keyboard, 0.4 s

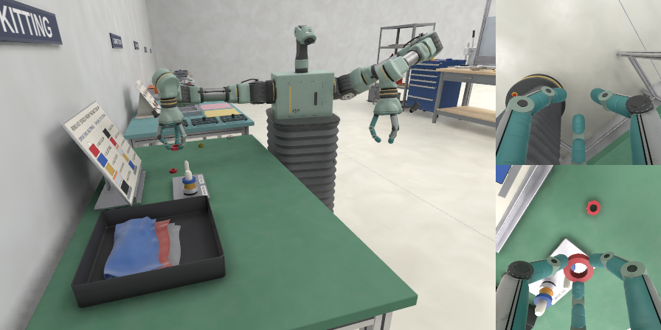R -299 339 1108, 0 100 1, 90 0 44, 35, tips 0 -24 146, 22 12 147, -24 13 146. L 501 341 1072, 1 99 -17, 6 -17 -98, 38, tips 0 27 146, 23 -13 146, -23 -13 146. Base. Camera 481, -2 37 93, 100 5 0

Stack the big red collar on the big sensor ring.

R> d24 r4 s51 e2 x15 L> x1
